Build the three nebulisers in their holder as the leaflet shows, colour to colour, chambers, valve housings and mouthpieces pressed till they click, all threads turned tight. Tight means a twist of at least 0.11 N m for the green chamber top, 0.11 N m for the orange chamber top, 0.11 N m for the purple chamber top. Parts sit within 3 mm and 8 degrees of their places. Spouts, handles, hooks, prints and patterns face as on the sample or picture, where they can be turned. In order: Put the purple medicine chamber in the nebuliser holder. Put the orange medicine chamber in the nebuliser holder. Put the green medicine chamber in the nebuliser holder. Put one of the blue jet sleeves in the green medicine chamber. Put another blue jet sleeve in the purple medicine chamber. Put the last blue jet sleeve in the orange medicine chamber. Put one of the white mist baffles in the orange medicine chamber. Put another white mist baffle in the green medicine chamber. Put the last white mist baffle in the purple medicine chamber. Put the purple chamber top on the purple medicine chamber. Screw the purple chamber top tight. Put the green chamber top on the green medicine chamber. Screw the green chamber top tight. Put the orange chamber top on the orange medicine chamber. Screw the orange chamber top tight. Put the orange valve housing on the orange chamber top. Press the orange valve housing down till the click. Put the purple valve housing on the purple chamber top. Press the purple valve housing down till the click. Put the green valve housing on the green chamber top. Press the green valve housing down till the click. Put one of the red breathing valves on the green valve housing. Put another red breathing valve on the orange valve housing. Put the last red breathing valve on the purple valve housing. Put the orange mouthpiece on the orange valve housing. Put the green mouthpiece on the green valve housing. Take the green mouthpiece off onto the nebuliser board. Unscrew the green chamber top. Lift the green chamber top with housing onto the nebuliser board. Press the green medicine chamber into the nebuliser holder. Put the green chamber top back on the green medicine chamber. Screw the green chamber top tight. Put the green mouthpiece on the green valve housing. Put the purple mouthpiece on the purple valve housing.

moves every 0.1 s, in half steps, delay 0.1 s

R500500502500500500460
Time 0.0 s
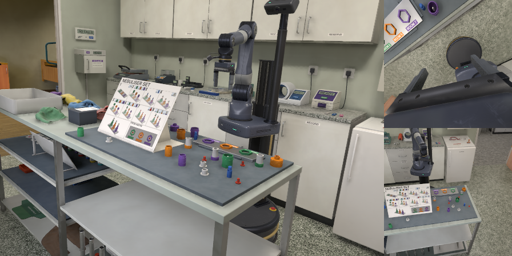C515 R540539633500600500445500584110e577461706

R494494498500500500460
R486486490500500500460
R470498476500498500460
R454526464500496500466
R444552456500496500500
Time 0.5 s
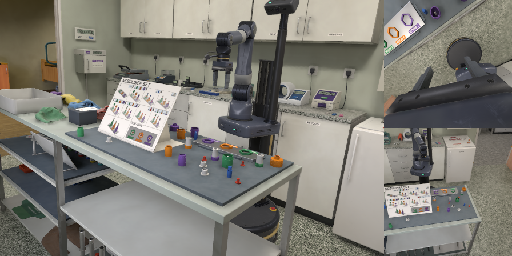C515 R537538631500600500445500583081e575461703

R440570454500494500500
R442580454500492500500
R442584454498492500500
R444586456498492502500
R446584458500492502500
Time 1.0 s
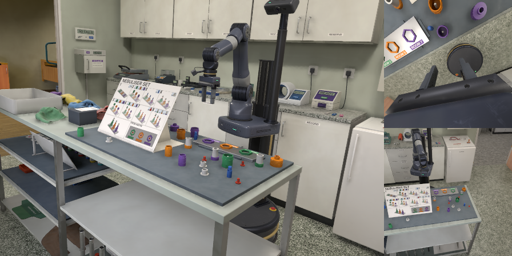C515 R521557618501600500440500580056e562466684

R448582458500492502500
R448580458498492500500
R458566468
R472546482
R488524492
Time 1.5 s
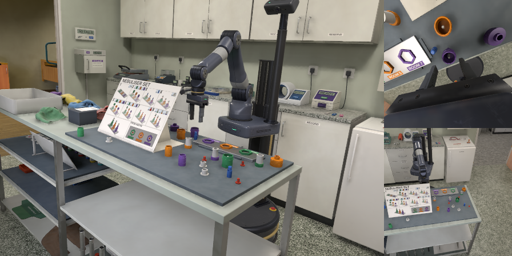C515 R507580606501600500435500576056e548477667

R496508498
hold
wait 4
R502498504
hold
hold
